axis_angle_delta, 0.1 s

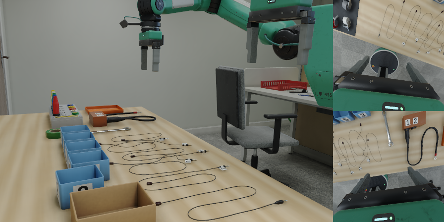R 495 -519 1027, 3 0 -100, -18 -98 -1, 110. L 500 4 1072, 0 0 -100, 0 -100 0, 110. Camera 1014 397 1082, -53 -82 -20, -84 54 1

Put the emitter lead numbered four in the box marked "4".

right position: -1.5 -2.9 -1.0; rotation: 0.04 -0.11 -0.99 5.5
left position: 0.0 0.0 0.0; rotation: -0.11 -0.99 -0.11 0.1
